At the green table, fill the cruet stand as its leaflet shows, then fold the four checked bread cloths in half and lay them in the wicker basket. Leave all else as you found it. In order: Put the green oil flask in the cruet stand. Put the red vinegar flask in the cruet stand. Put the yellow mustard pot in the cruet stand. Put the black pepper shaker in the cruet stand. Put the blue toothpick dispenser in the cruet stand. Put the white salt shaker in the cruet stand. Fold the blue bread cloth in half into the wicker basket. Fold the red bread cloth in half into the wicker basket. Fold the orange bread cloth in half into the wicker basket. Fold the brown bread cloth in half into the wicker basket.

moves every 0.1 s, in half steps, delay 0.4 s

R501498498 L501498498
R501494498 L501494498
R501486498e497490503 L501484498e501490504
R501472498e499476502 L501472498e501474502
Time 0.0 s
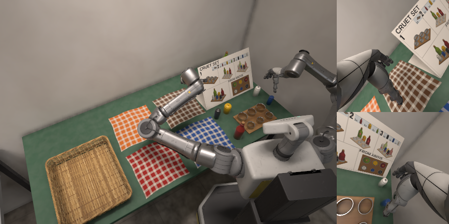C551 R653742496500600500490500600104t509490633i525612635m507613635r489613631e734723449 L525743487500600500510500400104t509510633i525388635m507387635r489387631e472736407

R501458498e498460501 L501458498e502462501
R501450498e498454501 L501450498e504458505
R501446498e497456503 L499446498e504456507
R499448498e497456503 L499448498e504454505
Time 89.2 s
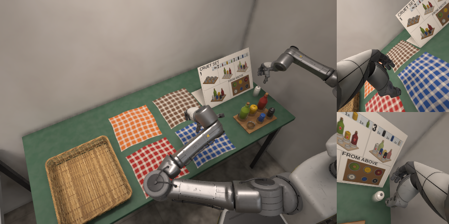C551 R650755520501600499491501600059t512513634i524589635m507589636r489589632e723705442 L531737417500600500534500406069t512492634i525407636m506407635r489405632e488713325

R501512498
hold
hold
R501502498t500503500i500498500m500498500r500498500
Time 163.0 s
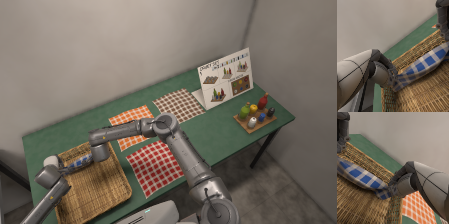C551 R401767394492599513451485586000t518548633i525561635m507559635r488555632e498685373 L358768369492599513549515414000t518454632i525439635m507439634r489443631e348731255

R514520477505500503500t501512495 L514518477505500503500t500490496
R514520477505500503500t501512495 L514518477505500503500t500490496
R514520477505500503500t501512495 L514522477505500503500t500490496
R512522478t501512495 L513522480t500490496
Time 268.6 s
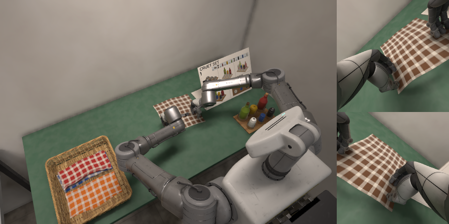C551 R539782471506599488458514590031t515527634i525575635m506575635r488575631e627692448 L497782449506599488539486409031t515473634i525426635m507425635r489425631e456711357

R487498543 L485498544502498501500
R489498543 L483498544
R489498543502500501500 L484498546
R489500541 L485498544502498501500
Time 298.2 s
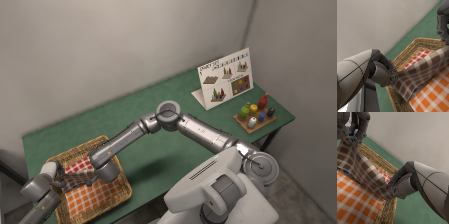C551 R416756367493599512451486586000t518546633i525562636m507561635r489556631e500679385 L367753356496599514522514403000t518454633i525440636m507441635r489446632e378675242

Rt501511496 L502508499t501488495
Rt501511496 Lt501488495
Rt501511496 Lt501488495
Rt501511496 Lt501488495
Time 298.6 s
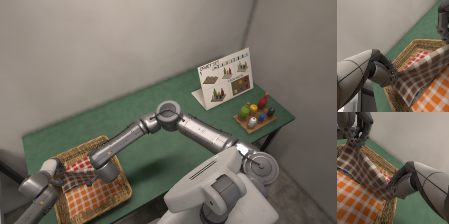C551 R416756367493599512451486586000t518546633i525562636m507561635r489556631e500679385 L366754359498599514517514403000t518454633i525440635m507441635r489446632e378676244

Rt501511496 Lt501488496
Rt501511496 Lt501488496
Rt501511496 Lt501488495
Rt501511496 Lt501488495
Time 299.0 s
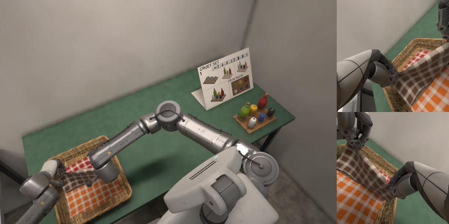C551 R416756367493599512451486586000t518546633i525562636m507561635r489556631e500679385 L366756359498599514518515403000t518454632i525440635m507441635r489446632e378677245

Rt501511496 Lt501488495
Rt501511496 L505500495t501488495
Rt501511496 L505502488498498501500t501488495
Rt501511496 L507504481t501488495
R502500499t501511496 L510504476500496500500t501488495
R502502499t501511496 L511504472500494500500t501488495
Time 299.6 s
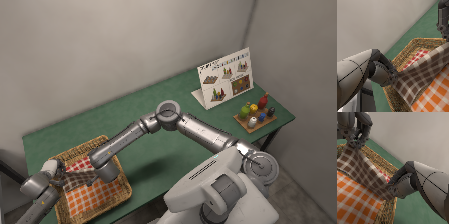C551 R416756367493599512451486586000t518546633i525562636m507561635r489556631e500679385 L366756359498599514518515403000t518454633i525440636m507441635r489446632e378678244

Rt501511496 L511502472500490500500t501488495
R504500499t501511496 L513500471500488500500t501488495
R504500499t501511496 L516502468500488500500t501488495
R502500499501498502500t501511496 L517502466500490500500t501488495e506498476
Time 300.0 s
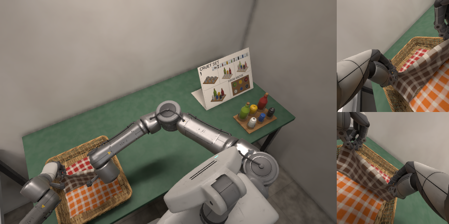C551 R416757367493599512451486586000t518546633i525562636m507561635r489556631e500680385 L367757355497599514520514403000t518454633i525440636m507441635r489446632e379678240

R502500499t501511496 L515500467501490502500t501488495e507496479
R502500501t501511496 L514500469500488500500t501488495e505494482
Rt501511496 L513500473500490500500t501488495
Rt501511496 L512500478500492500500t501488495
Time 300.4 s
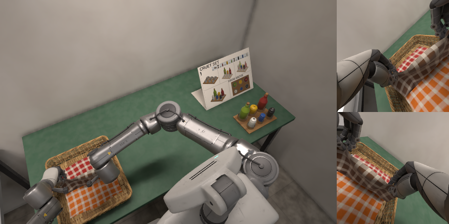C551 R416757367493599512451486586000t518546633i525562636m507561635r489556631e500680385 L370758349496599513528514405000t518454633i525440636m507441635r489446632e380678235

Rt501511496 L510500485500494500500t501488495
Rt501511496 L506498490t501488495
Rt501511496 Lt501488495
Rt501511496 L504498499t501488495
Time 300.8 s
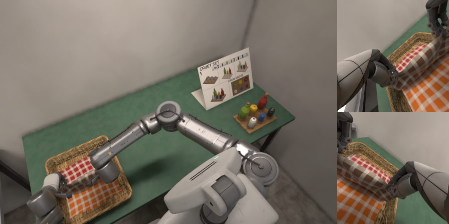C551 R416757367492599512450486585000t518546633i525562636m507561635r489556631e500680385 L372758342495599513535514407000t518454633i525440636m507441635r489446632e382677231

Rt501511496 Lt501488495
Rt501511496 Lt501488495
Rt501511496 Lt501488495
Rt501511496 Lt501488495
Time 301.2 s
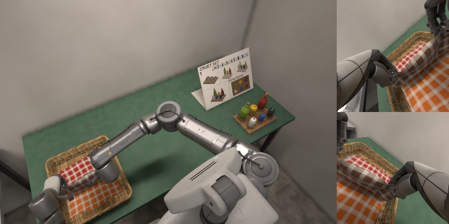C551 R416757367492599512450486586000t518546633i525562636m507561635r489556631e500680385 L373759341494599513537514408000t518454633i525440635m507441635r489446632e382676230

R502500499t501511496 L502496499t501488495
R501500502t501511496 L501498504t501487496
R498500507t501511496 L498498507500498500500t501487496
R497500511502500499500t501511496 L495498512t501487495
R496502514t501511496 L494498514501498502500t501488495m500504498
R494502516t501511496 L492500517502498501500t501488495
R493502519t501511496 L493500519502496499500t501487495
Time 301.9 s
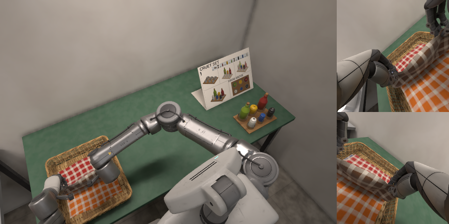C551 R415758368492599512450486586000t518546633i525562636m507561635r489556631e500680385 L372759342494599513537514408000t518454633i525440636m507441635r489446632e382677231

R493502519502502501500t501511496 L493498519t501487495i498511496
R492504517t501511496 L493500519501496502500t501487495
R494506514t501511496 L492502517501496502500t501487495
R494508516t501511496 L494506516501496502500t501487495
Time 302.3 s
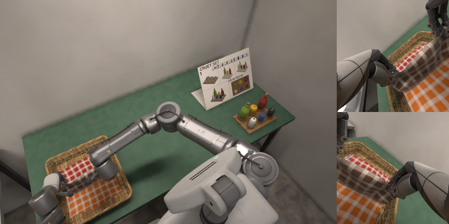C551 R413759371493599513450485585000t518546633i525562636m507561635r489556631e500681385 L370759345494599514539515409000t518454633i525440636m507441635r489446632e381680233

R496510514t501511496 L494508514500496500500t501487495
R498514509t501511496 L495512512500494500500t501487495
R502516501t501511496 L500516506t501487495
R507516494t501511496 L503516497502496501500t501487495
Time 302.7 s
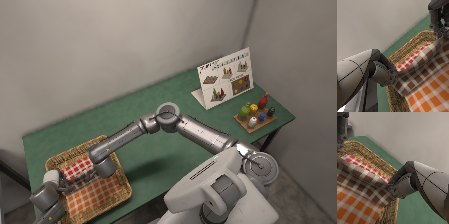C551 R411760375493599514451484586000t518546633i525562636m507561635r489556631e500682384 L368760349493599514541515410000t518454633i526440636m507441635r489446632e380683236

R509512487t501511496 L507514490502496501500t501487495
R512510482t501511496 L512512484t501487495
R514508482t501511496 L514510482500496500500t501487495
R514508482t501511496 L511508480t501487495
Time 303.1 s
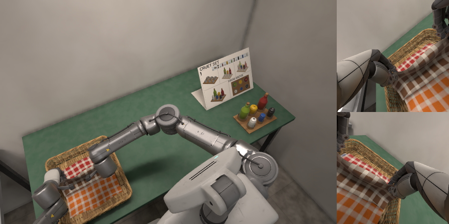C551 R411764376493599514451484586000t518546633i525562636m507561635r489556631e500684384 L367763351493599514544515412000t518454633i526440636m507441635r489446632e380687238

R512508482501500502500t501511496 L512508482501498502500t501487495
R512508482t501511496 L514508482501498502500t501487495
R514508482502500499500t501511496 L514508482t501487495
R514506482t501511496 L512506482502498499500t501487495
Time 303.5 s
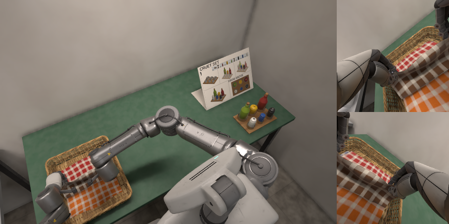C551 R413766372492599514451484586000t518546633i525562636m507561635r489556631e499686383 L369766347493599514546516413000t518454633i526440636m507441635r489446632e381689235

R512506482t501511496 L512506482502496499500t501487495
R512508482t501511496 L514508482t501487495
R512510484t501511496 L514510482500498500500t501487495
R512510484501500502500t501511496e501520498 L512510482t501487495
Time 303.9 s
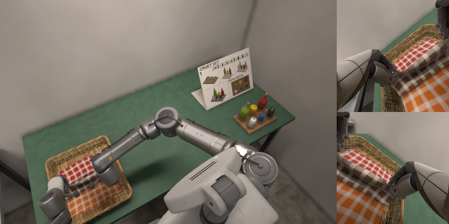C551 R415769369492599515451483585000t518546633i525562636m507561635r489556631e499686382 L371768344492599514547517414000t518454633i526440636m507441635r489446632e382690232

R512510484t501511496e504528499 L512512482t501487495
R512512484500500500500t501511496e503528497 L512512484t501487495
R510512485t501511496e503528495 L510510485t501487495
R510512483t501511496e503526495 L510510485t501487495
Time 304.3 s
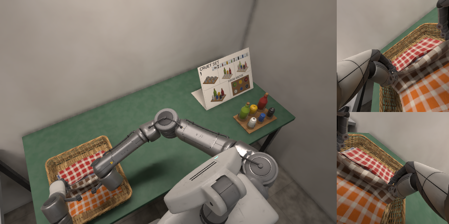C551 R417771365492598515451483585000t518546633i525562636m507561635r489556631e499688382 L373771340492599515549517415000t518454633i526440636m507441635r489446632e383691229

R510510485t501511496 L510512485t501487495e501502498
R509508487t501511496 L509508487t501487495
R508506492t501511496e501516496 L506506490t501487495
R505504495t501511496e503520497 L505504495t501487495
